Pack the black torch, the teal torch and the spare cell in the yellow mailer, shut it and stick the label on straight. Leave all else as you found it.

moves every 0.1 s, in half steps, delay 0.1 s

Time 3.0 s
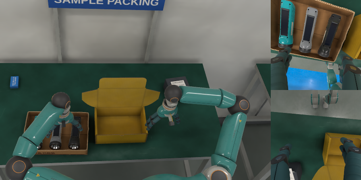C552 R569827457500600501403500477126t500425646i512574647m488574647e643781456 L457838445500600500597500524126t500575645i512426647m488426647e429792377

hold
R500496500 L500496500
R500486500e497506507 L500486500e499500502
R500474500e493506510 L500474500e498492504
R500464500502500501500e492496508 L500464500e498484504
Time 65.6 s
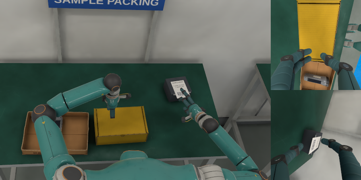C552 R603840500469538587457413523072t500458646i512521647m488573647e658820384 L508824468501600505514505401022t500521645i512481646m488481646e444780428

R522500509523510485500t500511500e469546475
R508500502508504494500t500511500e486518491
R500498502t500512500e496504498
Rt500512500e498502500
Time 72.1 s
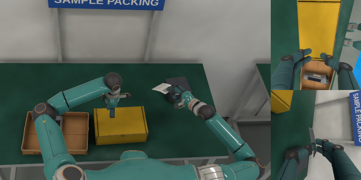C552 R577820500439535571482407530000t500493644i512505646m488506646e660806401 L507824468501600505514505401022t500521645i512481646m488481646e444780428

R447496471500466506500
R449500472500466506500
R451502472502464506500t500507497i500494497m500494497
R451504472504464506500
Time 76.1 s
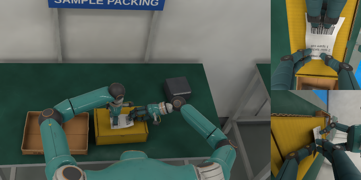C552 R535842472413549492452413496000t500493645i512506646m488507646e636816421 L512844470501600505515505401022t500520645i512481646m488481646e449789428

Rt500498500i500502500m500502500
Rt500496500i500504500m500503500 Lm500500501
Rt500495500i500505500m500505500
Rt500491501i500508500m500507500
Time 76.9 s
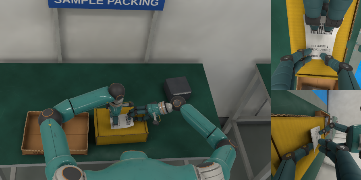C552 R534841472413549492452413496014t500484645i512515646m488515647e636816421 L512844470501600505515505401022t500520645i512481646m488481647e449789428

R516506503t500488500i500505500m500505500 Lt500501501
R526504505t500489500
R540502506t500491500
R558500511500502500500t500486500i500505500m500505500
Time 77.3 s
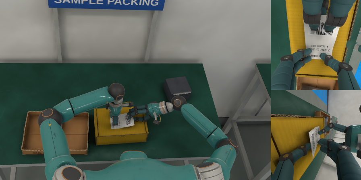C552 R536840472413548492452412495023t500479645i512519646m488519647e638815420 L512844470501600505515505401022t500519645i512481646m488480647e449789428

R564490511t500478499i500513500m500513500 L498510502502500500500
R563472513t500473498i500518500m500518500 L498506502t500503501
R568460511t500476498 L500492502
R574454511e541464488 L506478502
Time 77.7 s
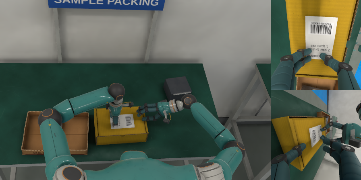C552 R550836474413549492452413496059t500456644i512532647m488532647e645811417 L512844470501600505515505401022t500520645i512481646m488480647e448789428

R576450512t500504501 L540480506t500501500
R574452511t500512502 L576494510t500499500
R566460509t500514502 L592502512
R554468509 L586506512
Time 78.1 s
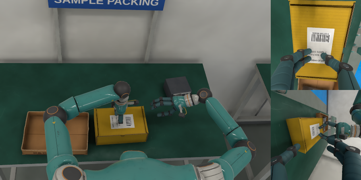C552 R566825476413548493452412496066t500455645i512538646m488538647e653804414 L523841472501600506515505401024t500522646i512481646m488480647e461787432

R530482503 L552516506
L516524503
L500518500
R498502502 L496508500
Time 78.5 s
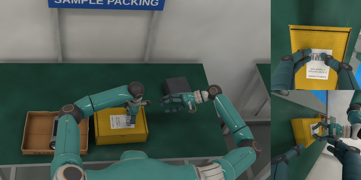C552 R572821477413548493452412496060t500460645i512538646m488538647e654802414 L532844473501600506515505401023t500521646i512481646m488480647e467788433

L484508499
L468508496
L454506494t500501500e460512490
L446506493
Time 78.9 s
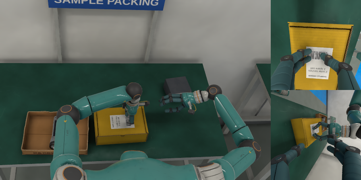C552 R572822477413548492452412496060t500461645i512538646m488538647e654802414 L529844473501600506515505401022t500520645i512481646m488480647e462789432

L444506493
L446506493
L448506492
R500500500 L452506490
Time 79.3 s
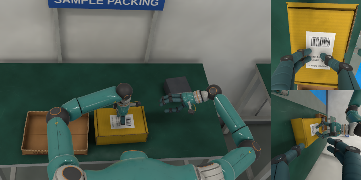C552 R572822477413548492452412496060t500461645i512538646m488538647e654802414 L518844471502600506515506401022t500520645i512481646m488480647e452789429

L465506482t500502501
L479506477
L497506476
L515506481t500504501m500501500
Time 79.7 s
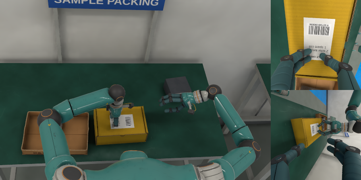C552 R572821477413548492452412496060t500461645i512538646m488538647e654802414 L512844468501600506515506401021t500518645i512481646m488480647e447790427

L533504490t500505502
L544504498
L548504504
L550506504
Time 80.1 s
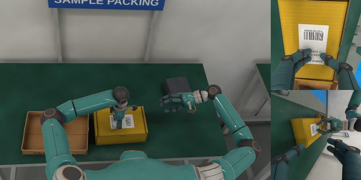C552 R572822477413548492452412496060t500461645i512538646m488538647e654802414 L519844466501600506515505401022t500520645i512481646m488481647e454790430

L550506506t500504501
L550506506
L544506506
L536500504t500502501
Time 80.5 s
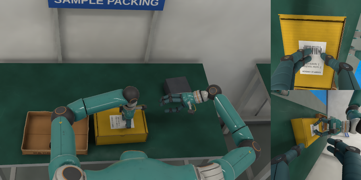C552 R572822477413548492452412496060t500461645i512538646m488538647e654802414 L530844468501600505515505401023t500522645i512481646m488481647e464789432

L520476501e518494505
L502446500t500506501i500495500m500495500
L482428497t500512499i500486500m500486500
L468428494t500510499
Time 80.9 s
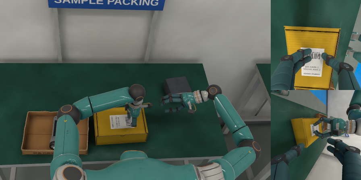C552 R572821477413548492452412496060t500461645i512538646m488538647e654802414 L533836468501600506515506401029t500526647i512479646m488479647e464785433

L458428496e462452500
L450426494e454440498
L448424492e450432496
L452432492e456436492
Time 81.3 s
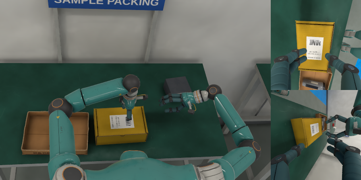C552 R572821477413548492452412496060t500461645i512538646m488538647e654802414 L523819467501600506515506401049t500534645i512467646m488467647e454772433

L470458497e474460493
hold
L500504500
hold
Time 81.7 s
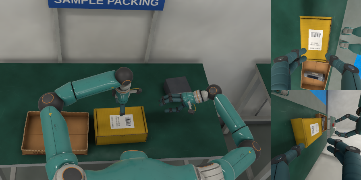C552 R572822477413548492452412496060t500461645i512538646m488538647e654802414 L518812466501600506515506401050t500534645i512467646m488467647e451767432

hold
hold
hold
hold
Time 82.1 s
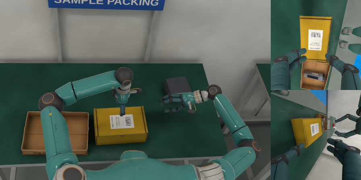C552 R572821477413548492452412496060t500461645i512538646m488538647e654802414 L518812466501600506515506401050t500534645i512467646m488467647e451767432

hold
hold
hold
hold
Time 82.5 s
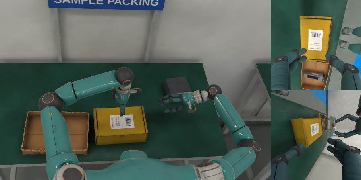C552 R572822477413548492452412496060t500461645i512538646m488538647e654802414 L518812466501600506515506401050t500534645i512467646m488467647e451767432

done
